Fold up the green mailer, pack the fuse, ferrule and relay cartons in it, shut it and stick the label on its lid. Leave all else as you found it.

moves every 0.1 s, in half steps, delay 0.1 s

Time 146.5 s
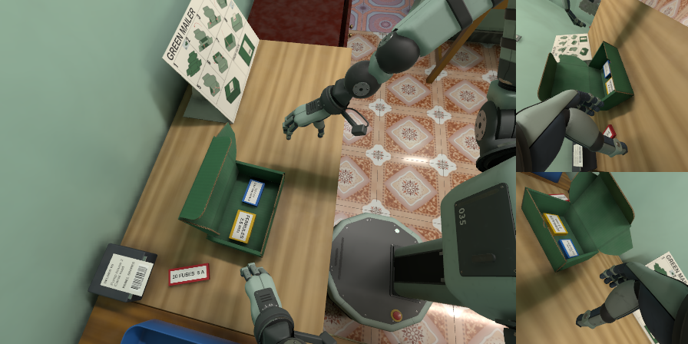C566 R522640337500600500400500506070t513498605i518580606m503580605r490581602e599546353 L488645244470595494519500402070t513502605i518420605m503419605r489419602e540570169

B499518479
hold
hold
hold
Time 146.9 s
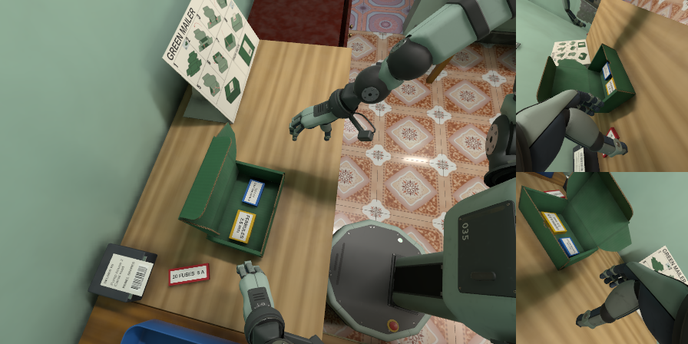C566 R525641337500600500400500509070t513498605i518580606m503580605r490581602e602546350 L487644245469595495515500401070t513502605i518420605m503419605r489419602e536570167

hold
hold
hold
hold
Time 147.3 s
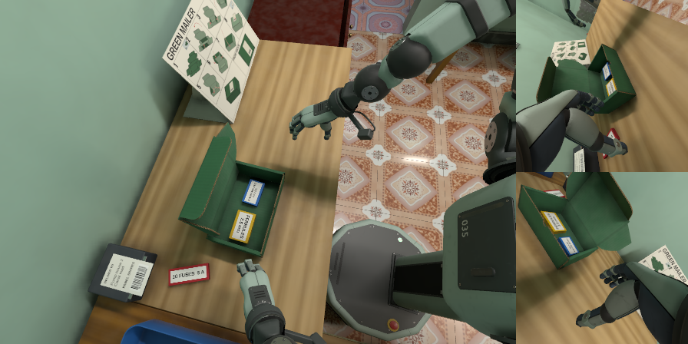C566 R524641336500600500400500509070t513498605i518580606m503580605r490581602e602546349 L487645245469595495515500401070t513502605i518420605m503419605r489419602e536570167

hold
L475504507
L445508511
L424514514
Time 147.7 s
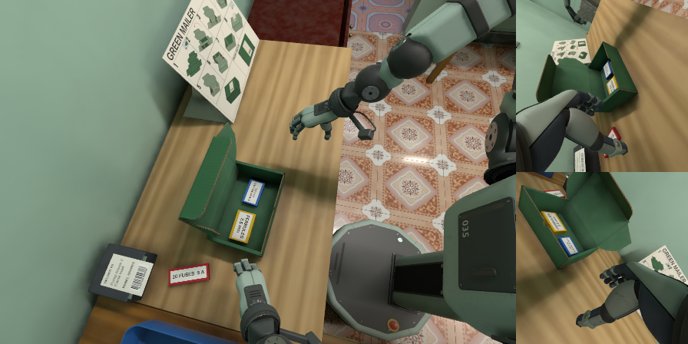C566 R525641336500600500400500509070t513498605i518580606m503580605r490581602e602546349 L479646246470595495515500401070t513502605i518420605m503419605r489419602e533570171

L413516515
L408514516
L410514518
L410514518
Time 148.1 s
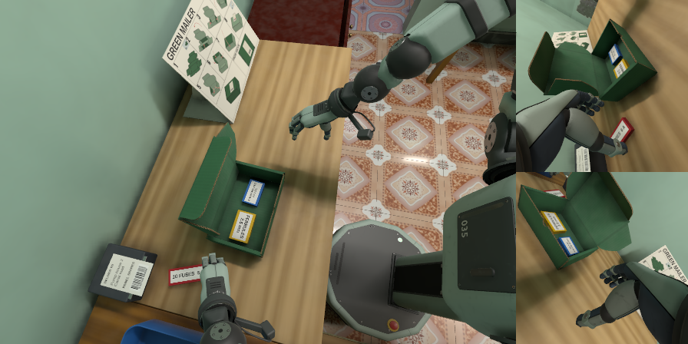C566 R524641336500600500400500509070t513498605i518580606m503580605r490581602e602546349 L461649250470595495515500401070t513502605i518420605m503419605r489419602e524574183

L410516515
L412520514
L420528515
L449542510
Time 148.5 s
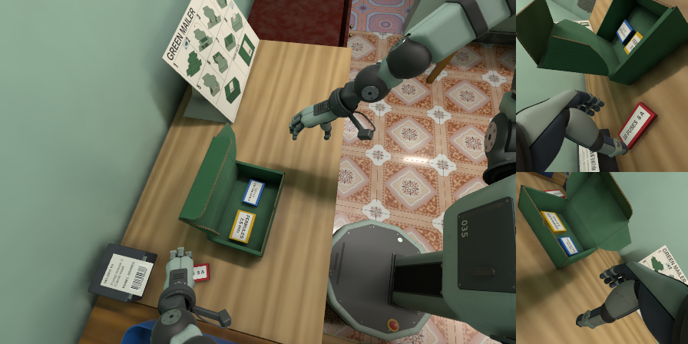C566 R524641336500600500400500509070t513498605i518580606m503580605r490581602e602546349 L441655254470595495515500401070t513502605i518420605m503419605r489419602e516584198

L480552503
L496536498
hold
hold
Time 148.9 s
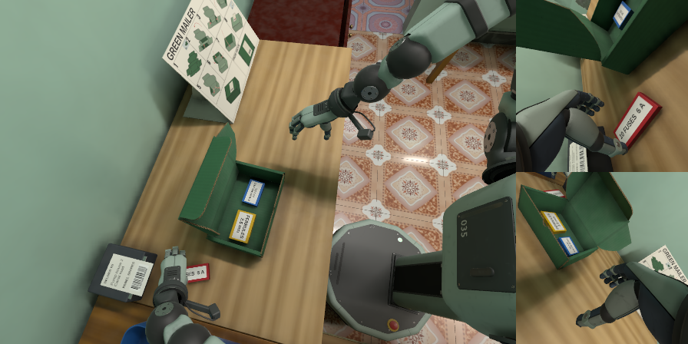C566 R525641336500600500400500509070t513498605i518580606m503580605r490581602e602546349 L439662254469595495515500401070t513502605i518420605m503419605r489419602e514590201

hold
L504518499
L506536501500502500500
L506544501
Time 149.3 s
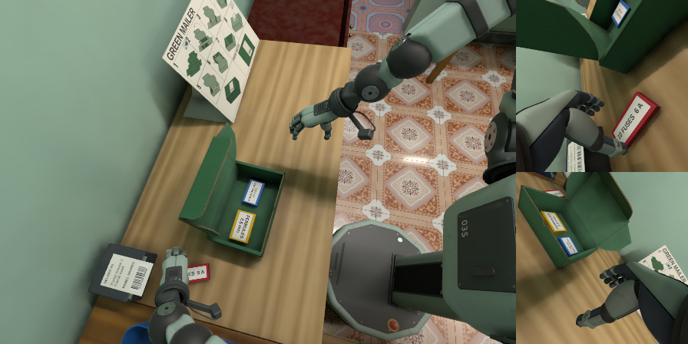C566 R525641336500600500400500509070t513498605i518580606m503580605r490581602e602546349 L439666254469595495514500401070t513502605i518420605m503419605r489419602e514592201

L506542501
L504538499
L502530499
L502518499
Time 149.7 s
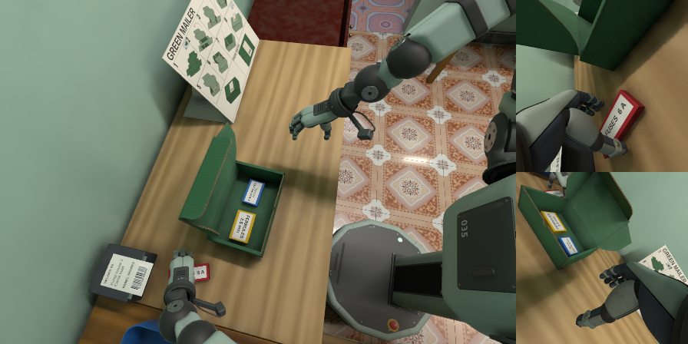C566 R524641336500600500400500509070t513498605i518580606m503580605r490581602e602546349 L440674254469595495514500401070t513502605i518420605m503419605r489419602e513597202

hold
hold
Lt500497500i500504500m500503500r500504500
Lt500496500i501506500m500505500r500506500
Lt500496500
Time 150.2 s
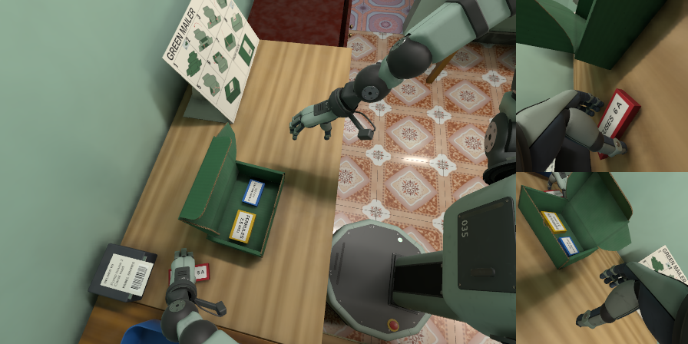C566 R524641336500600500400500509070t513498605i518580606m503580605r490581602e602546349 L440675255469595496514500401066t513500605i517421605m504422605r489422602e513598202

Lt500496500i501507501m500505500r500505500
Lt500496500i500507501m500505500r500505500
Lt500496500m500505500r500505500
Lt500496500i500505500m500505500r500505500
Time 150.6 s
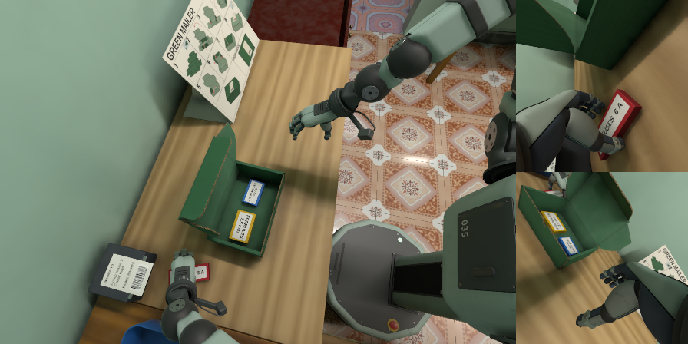C566 R525641336500600500400500509070t513498605i518580606m503580605r490581602e602546349 L440674255469595496514500401055t513495605i517425606m504428605r489429602e513598202

Lt500496500m500505500r500505500
Lt500496500i501504500m500505500r500505500
Lt500496500i501505500m500505500r500505500
Lt500496500m500505500r500505500
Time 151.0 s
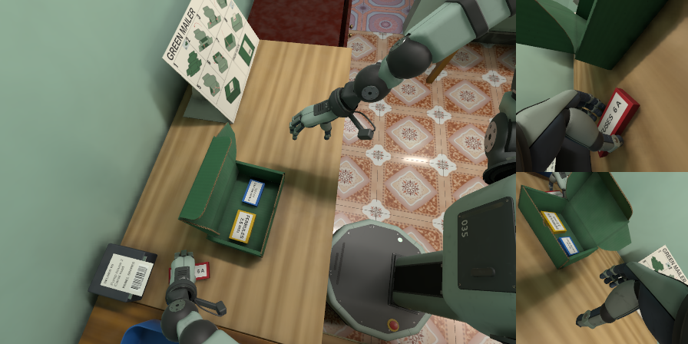C566 R525641336500600500400500509070t513498605i518580606m503580605r490581602e602546349 L440674255469595496514500401049t513491605i517427605m504434605r489435602e513598202

Lt500496500i500505500m500505500r500505500
Lt500496500i500506500m500505500r500505500
Lt500501500m500501500r500505500
Lr500505500
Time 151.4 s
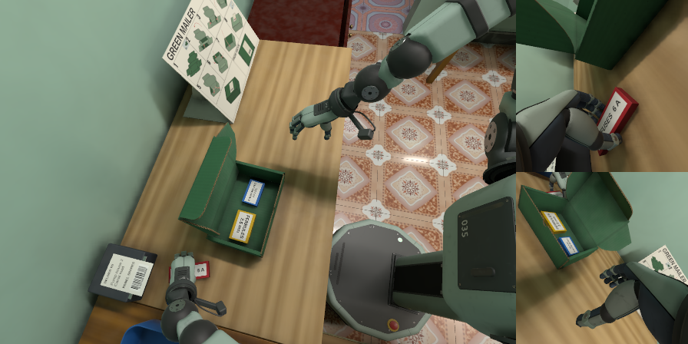C566 R525641336500600500400500509070t513498605i518580606m503580605r490581602e602546349 L440674255469595496514500401043t513490605i517430605m504437606r489440602e513598202

Li500505500r500505500
Lr500505500
Li501505500r501506500
Li501505500r501506500
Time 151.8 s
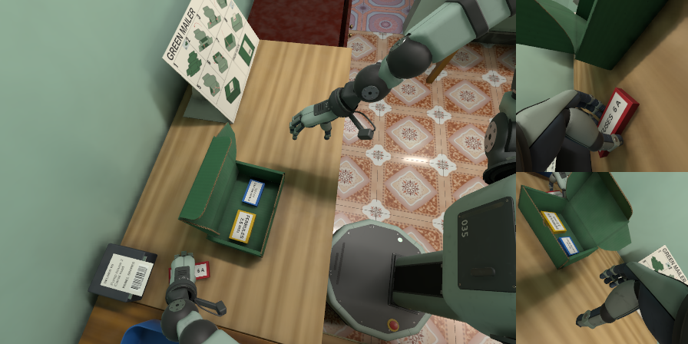C566 R525641336500600500400500509070t513498605i518580606m503580605r490581602e602546349 L440674255469595496514500401043t513492605i517434605m504438606r489443603e513598202

Li500505500r501507499
Li500505500r500507499
Lt499499500i500505500r500508499
Li500505500
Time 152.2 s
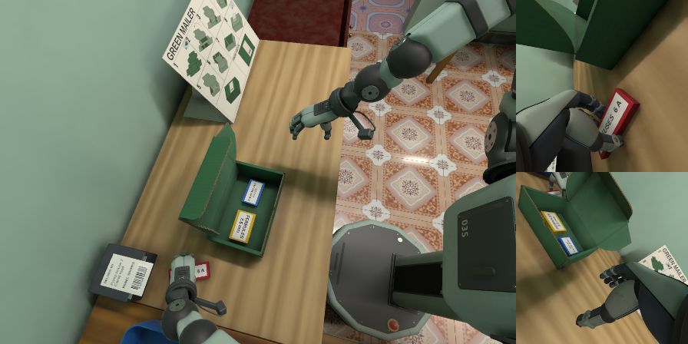C566 R525641336500600500400500509070t513498605i518580606m503580605r490581602e602546349 L440674255469595496514500401042t513493605i518440605m504438606r489446603e513598202

Lt499499500i500505500r501502499
Lt499498500i500501500m500501500r501498499
Lt500492499i500501499m500502499
Lt500488499i500504499m500503499
Lt500488499i500506499m500503499
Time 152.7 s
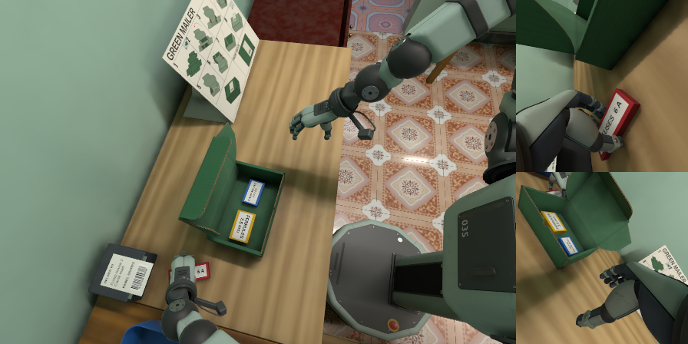C566 R525641336500600500400500509070t513498605i518580606m503580605r490581602e602546349 L440674255469595496514500401040t513493604i518441605m504439605r489446602e513598202

Li500508499m500504500r500502499
Lt500489500
hold
Lt500489499
